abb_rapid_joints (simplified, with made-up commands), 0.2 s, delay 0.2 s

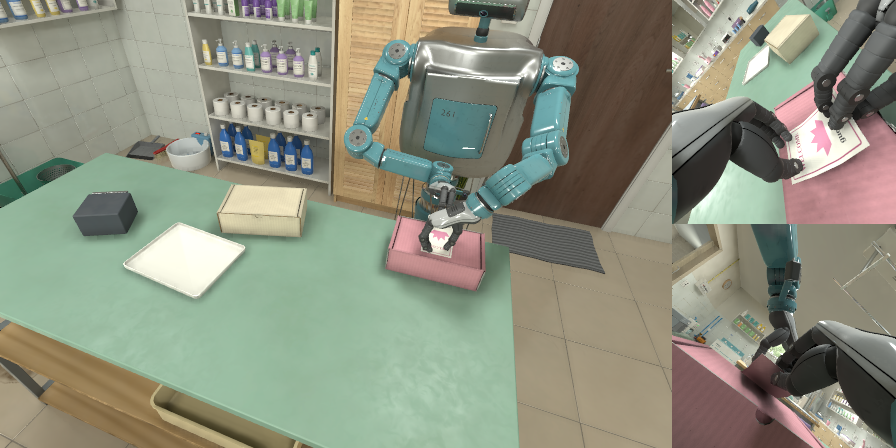R joints 54 17 -92 101 128 85 -84, 539 -5 895, 85 4 -52, 52 2 86, 0, tips 15 40 124, 21 52 125, 4 51 124. L joints 73 -1 -41 45 63 -74 -49, 621 -6 876, 0 0 -100, -25 97 0, 29, tips 15 -25 124, 21 -69 125, 4 -68 125. Torso joints 267. Base. Camera 1326 -79 1465, -75 -21 -63, -29 96 3
T_ROB_R: MoveAbsJ [53.8,17.3,-91.9,101.2,128.0,85.1,-83.8], v10, fine, tool0;
T_ROB_R: g_MoveTo 0.0;
T_ROB_R: Set_thumb [15.4,40.0,123.6];
T_ROB_R: Set_index [20.9,51.6,125.2];
T_ROB_R: Set_middle [4.4,51.3,123.8];
T_ROB_L: MoveAbsJ [72.5,-1.1,-40.7,44.6,62.8,-73.9,-48.8], v10, fine, tool0;
T_ROB_L: g_MoveTo 28.6;
T_ROB_L: Set_thumb [15.2,-25.0,124.2];
T_ROB_L: Set_index [21.0,-68.7,125.2];
T_ROB_L: Set_middle [4.2,-68.4,125.2];
Set_torso [267.4];
Set_base [0.0,0.0,0.0];

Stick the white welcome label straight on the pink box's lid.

T_ROB_R: MoveAbsJ [53.2,17.1,-92.5,100.1,126.5,85.2,-82.6], v40, fine, tool0;
T_ROB_R: Set_thumb [16.3,47.4,120.9];
T_ROB_R: Set_index [21.0,47.4,123.8];
T_ROB_R: Set_middle [4.6,48.6,122.3];
T_ROB_L: MoveAbsJ [71.1,-0.5,-40.9,46.7,62.4,-73.7,-48.0], v50, fine, tool0;
T_ROB_L: g_MoveTo 28.5;
T_ROB_L: Set_thumb [15.3,-24.8,124.3];
T_ROB_L: Set_index [20.9,-68.1,125.2];
T_ROB_L: Set_middle [4.2,-69.0,125.5];
Set_base [0.0,-0.1,0.0];
